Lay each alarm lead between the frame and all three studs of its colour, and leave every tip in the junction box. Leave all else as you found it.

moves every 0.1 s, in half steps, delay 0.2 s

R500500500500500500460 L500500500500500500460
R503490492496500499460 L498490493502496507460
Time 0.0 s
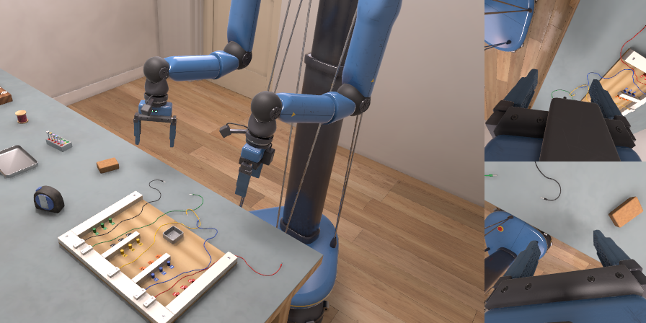C535 R445682529495599484400494494094e505631594 L516676477488599496463491408094e588631525

R507474478487500498460 L493472482504490518460
R513454460475498497500 L488452466505482531460
R516436445466498495460 L483436452509474542464
R519426437462498494467 L482426447511470548500
R520424433459498495500 L482424444510470550500
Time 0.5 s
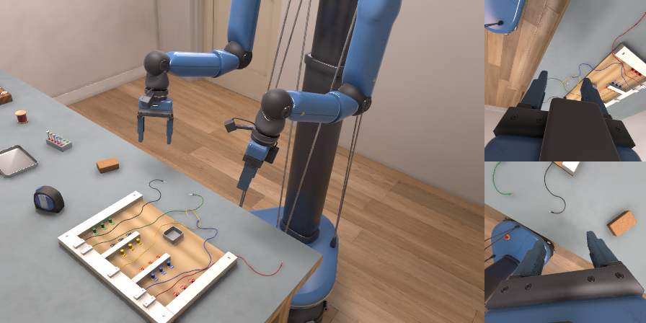C535 R447675523497596471400495494066e505631594 L514668472471596497474489404054e589631525

R520426433459498495500 L482426444509470552500
R521426436460498493500 L481426446511470553500
R519424437460500493500 L484432451510472547500
R518426436459500495500 L488444459507476538500
R516438445465498497500 L492464474504484525500
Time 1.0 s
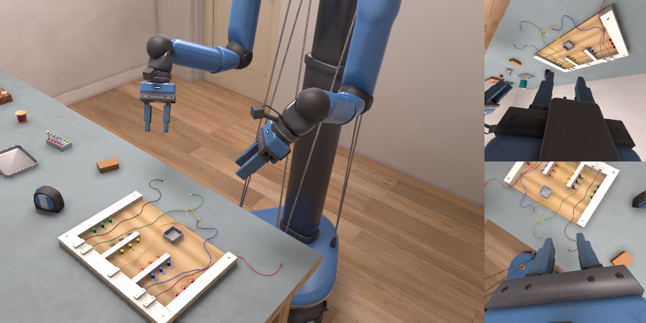C535 R452654505502579438400498494040e506631594 L509648456431572492507495400040e590631525

R513454460475498497500 L497484490
R508472479485500496500
R503488492 L499500502500500500500
hold
hold
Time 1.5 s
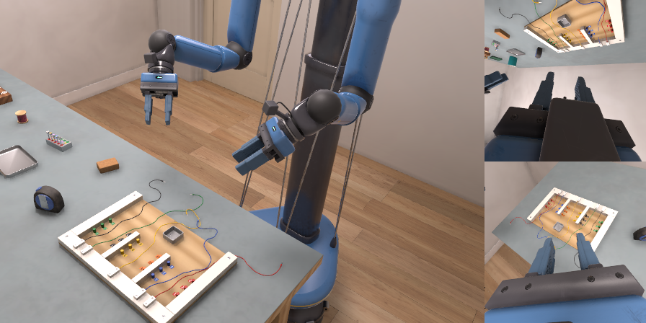C535 R455641494505562422400500494040e505631594 L508641452422562487517500401040e590631526

hold
R499504502 L501504498
R499514502e500514500 L500514500e500514500
R500528500e500530500 L500526500e500530500
R500538500e500540500 L500538500e500540500
R500546500e502542501 L500546500e502542501
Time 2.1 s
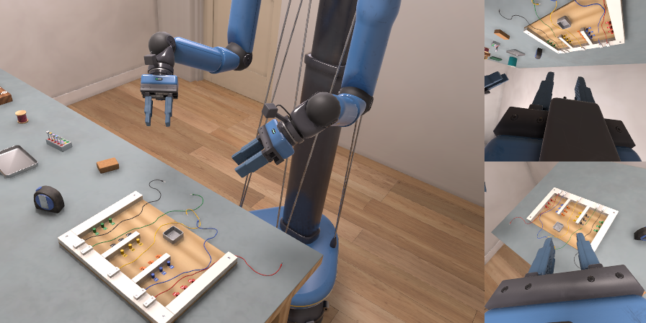C535 R455644494505562421400500494040e505632594 L508644452422562487517500401040e590632526

R500554500e503542502 L500552500e502542504
R500548500e502542501 L500548500e500540503
R500540500e500540500 L502542501e500540500
R500538500e500540500 L502538501e500540500
R500540500e500540500 L500538500e500540500
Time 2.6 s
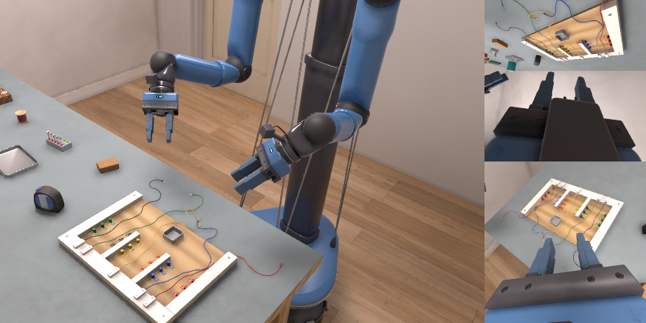C535 R455656494505562421400500494040e506643594 L508656452422562487517500401040e590644526

R500540500e500540500 L500540500e500540500
R502538501e500540500 L500538500e500540500
R502536501e500540500 L500536500e498540499
R500538500e500540500 L500538500e500540500
R500540500e500540500 L500540500e500540500
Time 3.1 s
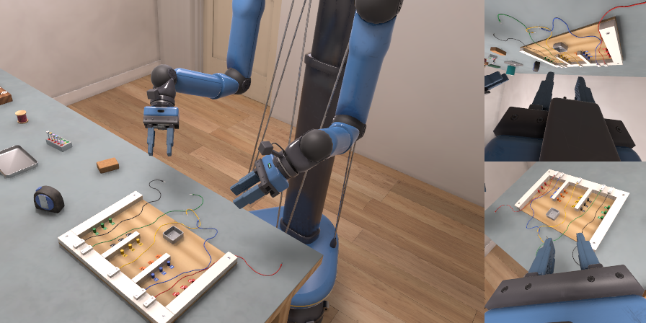C535 R455667494505562421400500494040e506654594 L508667452422562487517500401040e590655526

R500538500e500540500 L500540500e500540500
R500532500e498540499 L500532500e498540499
R500520500e497534498 L500520500e498536496
hold
hold
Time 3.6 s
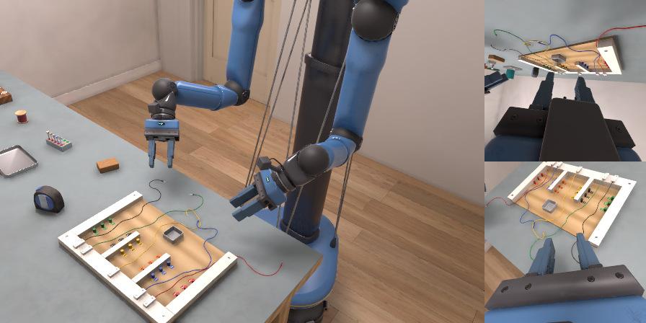C535 R455677494505562422400500494040e506665594 L508677452422562487517500401040e590666526

hold
L502502501
hold
R501502498502496504516 L503502500497504498517
R505504494507484518500 L509506494484514488500
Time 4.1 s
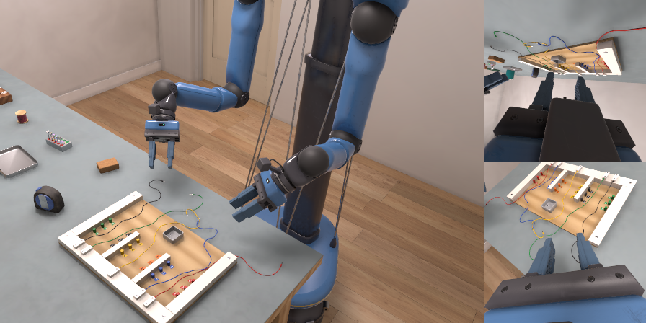C535 R455678494505562421400500494040e505667594 L508678452422562487517500401040e590668526

R510506487514468535500 L521510486468528479500
R517512480521452556500 L532516477452546467500
R520516477527438567500 L540524473439562457500
R521518476531430568500 L544526471439570452500
R521516478532426564500 L547526470444572448500
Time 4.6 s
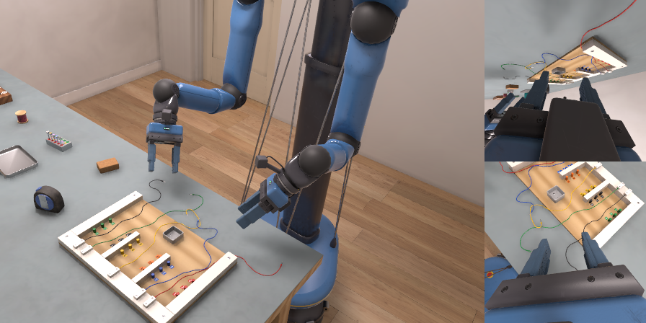C535 R458680490504573431411471464056e503667590 L513681448432572487487471405057e588668522

R520516480534424558500 L548524469449574447500
R519516482538420553500 L550524470457578448500
R519514482541418548500 L550524470462582447500
R517512480542416541500 L551524468468586446500
R515512476542412531500 L551524468475588447500
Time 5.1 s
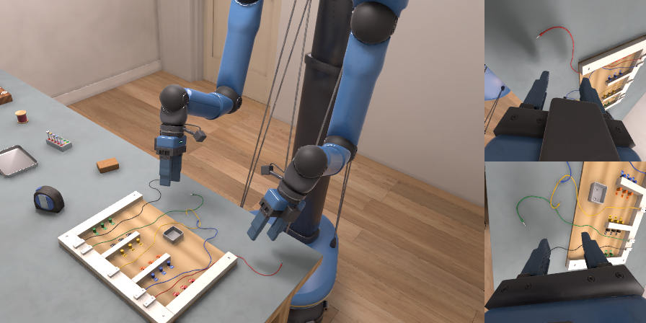C535 R463685484497592460483460410056e498663575 L527688440462591486417459462057e584667514

R512512474543410519500 L549520471483582450500
R508510469542408507500 L537514477489564462500
R508508466543406499500 L525510484494542475500
R511508468544406495500 L513504492497522488500
R515508474545406493500
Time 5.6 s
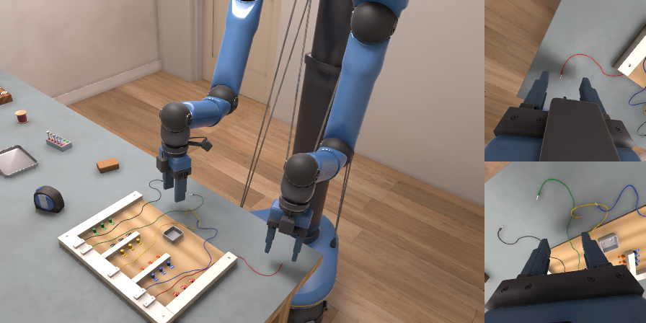C535 R467688477497600496565499424056e495653554 L539693432492598484406498534057e579665507

R520506483545406493500
R526506492543406492500
R531508498543406492500
R531508498540414493500
R523504500529438494500
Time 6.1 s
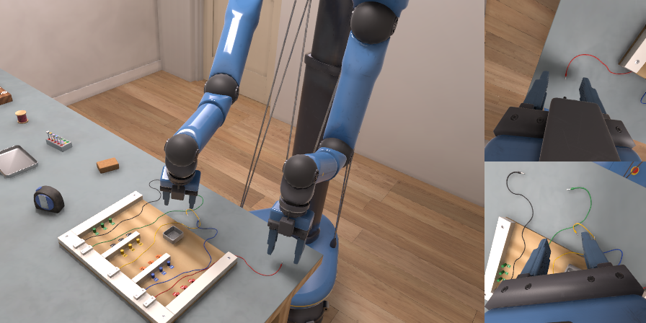C535 R472690472489594534599509507056e495634532 L540693432494599484408501539057e579665506

R513502500515464496500 L500500500
R506502499507484498500
hold
hold
R499500502499500502500
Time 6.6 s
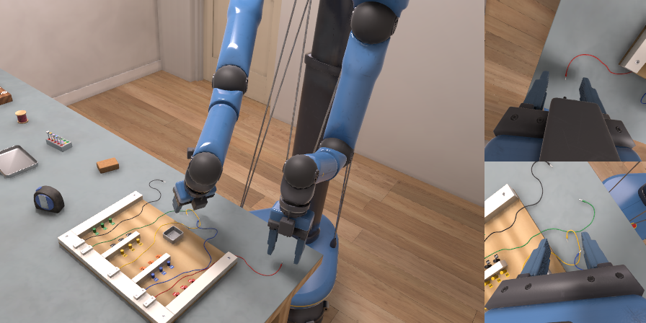C535 R476691471476586544588500547056e501624523 L540693432494599484408501539057e579665506

hold
R502500501500500500500
R500500500500500500460 L500500500500500500460
R499506504498502499460 L498504499501498498460
R497512510497506498460 L496510495504496498460
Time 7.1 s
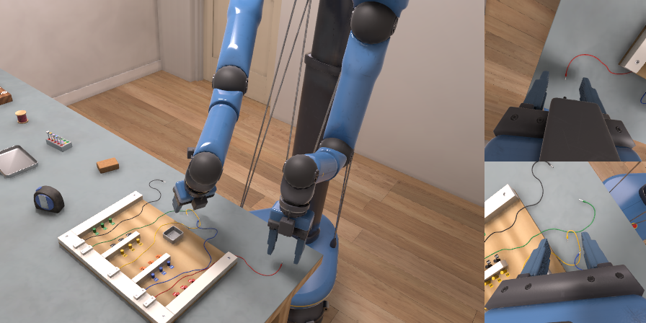C535 R476691471476586544588500547056e501624523 L540693432494599484408501539057e579665506

R494520515495510496500 L495516494506496499500
R494524518495510496500 L494518491507496498469
R493524520494510498473 L494520491507494498500
R495524516494510498500 L495520494507496498500
R497524510497506498500 L498520496506498499500
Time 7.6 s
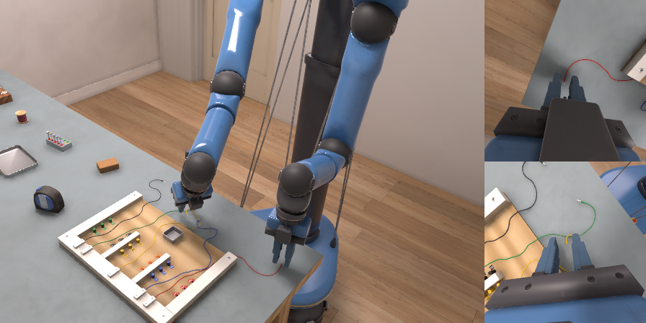C535 R475696475481589542591500541019e499630527 L538697430497599489407501536017e578664504

R498520506498502499500 L500520497
R500514503 L500516500
R500510500 L500508500
hold
hold
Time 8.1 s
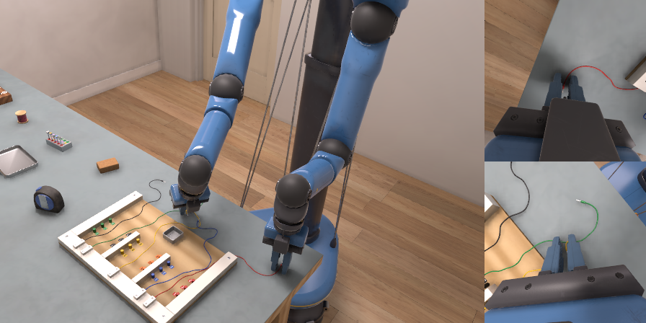C535 R474701477483590541593500538013e498634530 L538702429497600492406500534016e577663502

R501506498500500500486 L499506502500500500484
hold
hold
L500506500
R500506500
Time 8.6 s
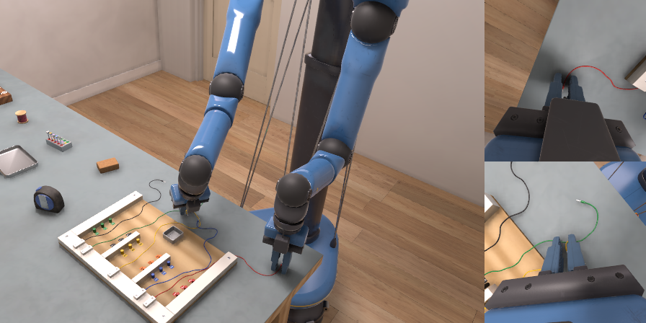C535 R474701477483590541593500538013e498633530 L537702429496600491406500534009e577663502

hold
hold
hold
R500498500498506499500 L501498498
R499488502492516497500 L502490501501498498500
R498484506481540496500 L499484512500488500500
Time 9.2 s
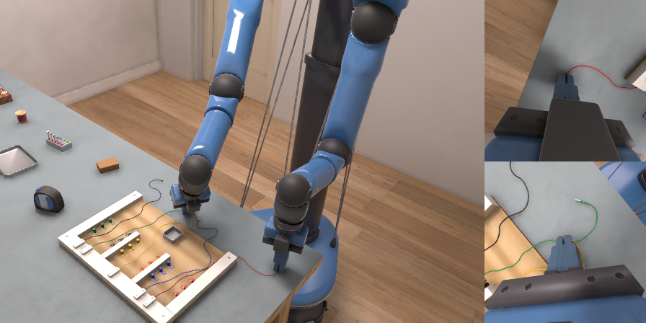C535 R475701477483590540593500538002e498633530 L538702429497600491406500534002e577663502

R498488516471564496500 L498480523500478500500
R497492520464580495500 L500486537500468500500
R496496519462588497500 L498492543500462500500
R497498518469592495500 L497496545500458500500
R496498515476592489500 L496498542499458502500
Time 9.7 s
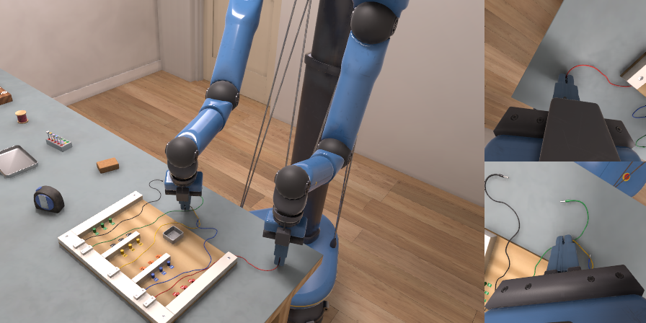C535 R474698479501597523600500493002e495645542 L538699433498600491402500519002e577664505

R496498515488594483500 L493502542499458504500
R496498515500594477500 L491502543498458506500
R496498515505594474500 L488504543498456506500
R496498515507596473500 L488506543497456508500
R494498511511596476500 L487506540495458506500
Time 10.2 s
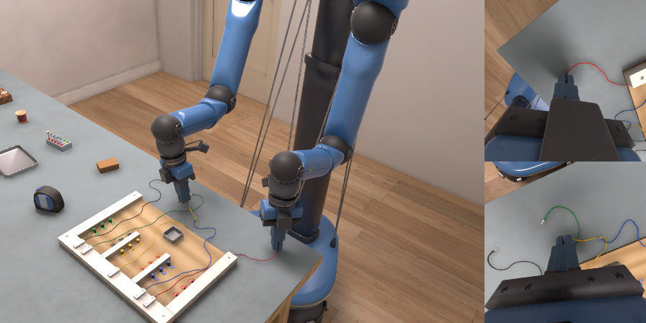C535 R473697483520598496557485419002e493655558 L536698445500599490402498479002e580666513

R494498511512596477500 L488508536498462503500
R494500508511596478500 L492512524505476496500
R494502508512596481500 L496514509512490491500
R492504507508598483500 L497510500
R491506506502598487500 L500504500504500498517
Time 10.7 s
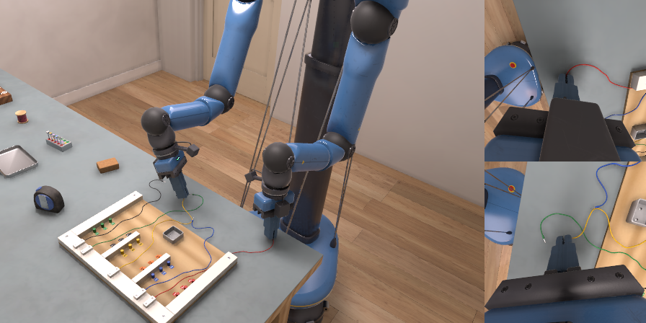C535 R472697487532593480468490406002e492659566 L533701456502599489416496447002e583667519

R491508506499598492500 L502500501500500500500
R491510506496594495500
R492514504497576498500
R494514501498552499517
R497510500500526500500 L498500499
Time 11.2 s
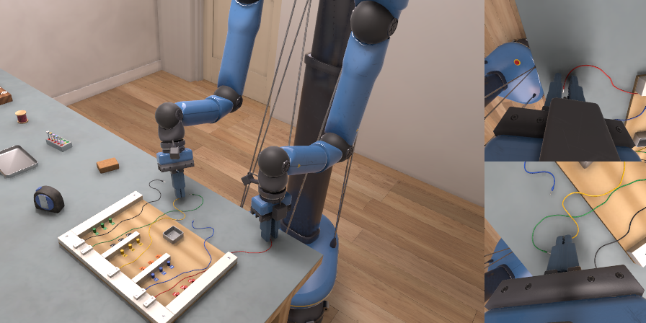C535 R469699488513590459405500469002e500665580 L533702456505600492416500445019e581667517

hold
hold
R498500499500500500500
hold
hold
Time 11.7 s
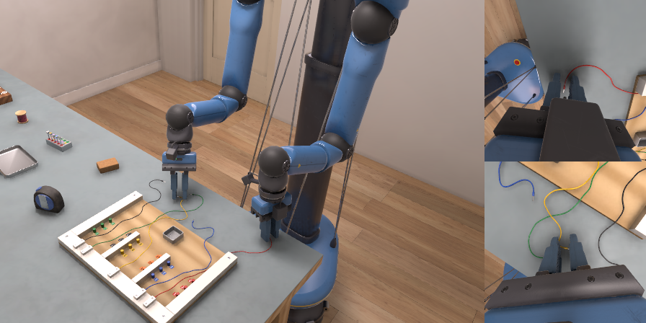C535 R469701489503590456400500493019e503666584 L533702456505600492416500445019e581667517

hold
R500490500 L500488500496500505500
R498476499 L499476502490500510500
R495458496499498504500 L492466507486498515500
R486446492500494510481 L480460513488494519537
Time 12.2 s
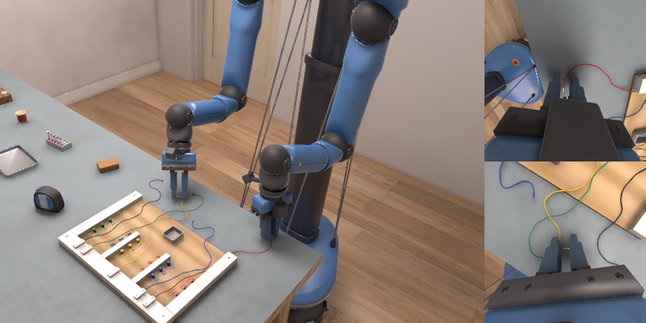C535 R468699489503590456400500493019e503666583 L533700456502599490416497446019e582667517

R472438484502486521500 L457470525498488519500
R456434472501480533500 L433486537511482518500
R448432466500476537500 L418494544518478519500
R445432464500474540500 L413496547521478518500
R443432465501472543500 L413496550522478517500
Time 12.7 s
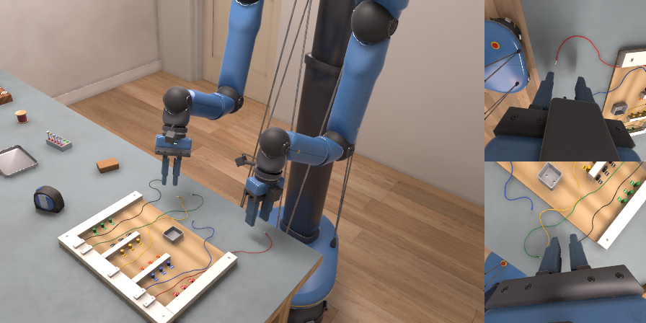C535 R461683484491589456404481481012e499664576 L521693462487599489425483437047e583667520

R443430465501472543500 L413494550522478517500
R443430465499474542500 L413496550524476518500
R441432466498474543500 L411496549523476520500
R441434466499474544500 L411496549521478518500
R442434467499474542500 L414496548521478518500
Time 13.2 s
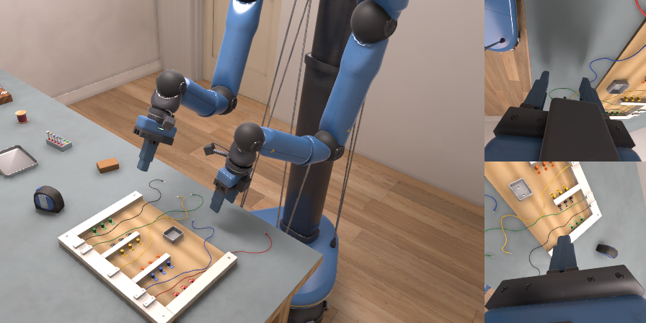C535 R445664474469581450426447458000e494659565 L497692476473596504443488419056e575666516

R451442471499478534500 L414496548524478518500
R463456480500484527500 L418496546522478517500
R478476489500490517500 L437498535516482515500
R494492495 L459498522510488510500
L482498511
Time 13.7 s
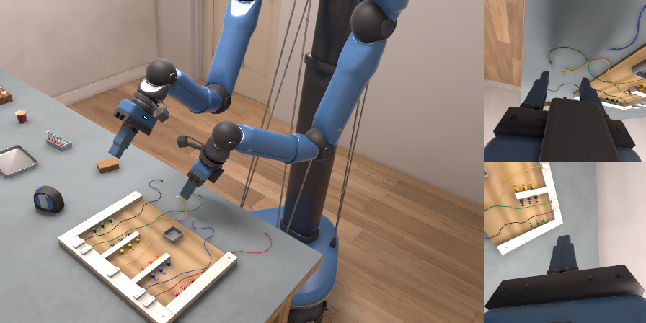C535 R432650467455569443457428446000e489655559 L474691489457589515462498407056e568664515

hold
R502500501 L500500500502500501500
hold
hold
L500506500492504487460
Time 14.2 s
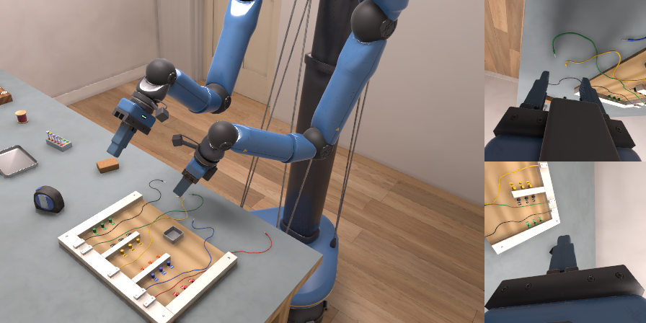C535 R432649466455568442458427446000e489654558 L471691491453587517466500406056e567664515

L498514499486508472500
L498522499479512454500
L500526497473516443500
L500526497473516440500
L502524497475514447500
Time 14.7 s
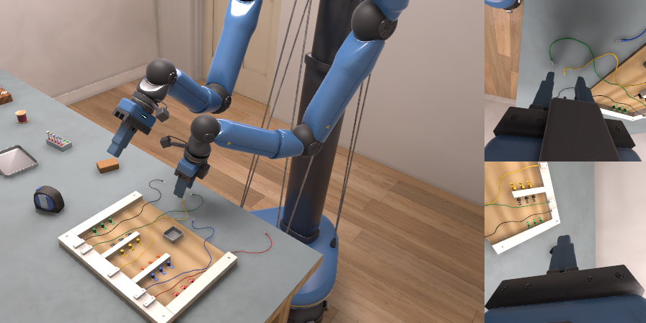C535 R432649466455568442458427446000e489654558 L471695490478597508459498409032e558661514

L504522498482510464500
L503520500490506483500
L502516501498502493500
L500510500498500499484
hold
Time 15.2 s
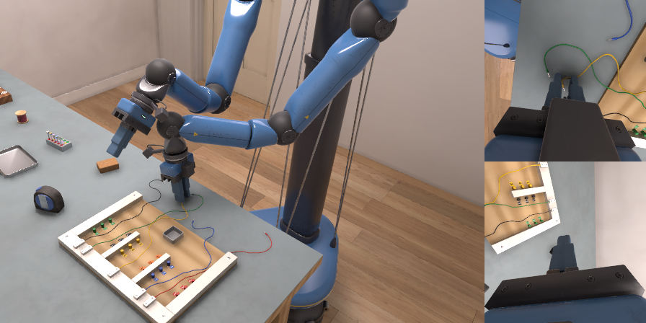C535 R432649467455568442458427446000e489654558 L471702490513599492450500414016e541652514

hold
hold
hold
hold
hold
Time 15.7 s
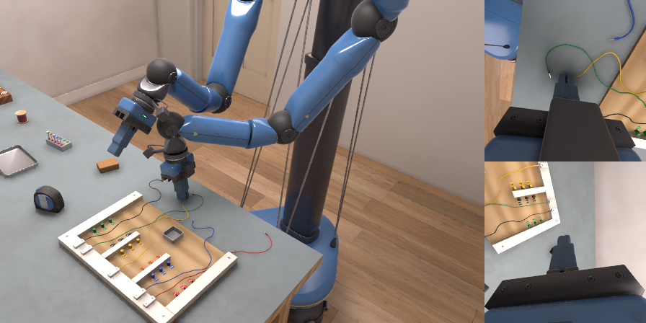C535 R432649467455568442458427446000e489654559 L471702490513599492450500414002e540652514

hold
L498494499499500504500
L494480501497502508500
L495464504499510512500
L497456508502526514500
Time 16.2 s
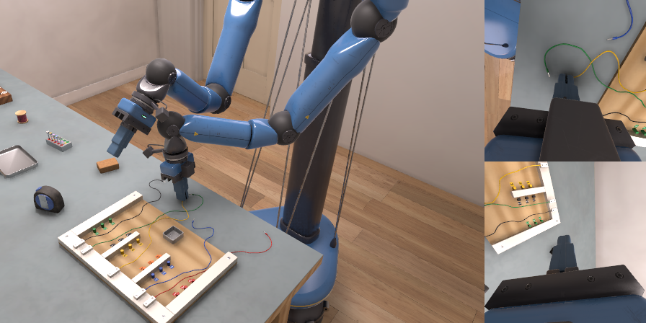C535 R432650466455568442458427446000e489655559 L471701490511599491450498414002e541652514

L504466508506552515500
L508480506509574514500
L512490504509586514500
L515492504508590516500
L516490505506592519500
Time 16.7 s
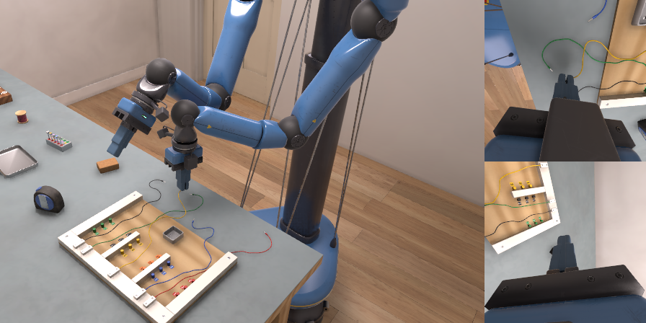C535 R432649467455568442458427446000e489655559 L471692491494600495417493444002e547656515

L515490506502592521500
L514490508498590526500
L514490508496588529500
L516490509493588532500
L517492508492586534500
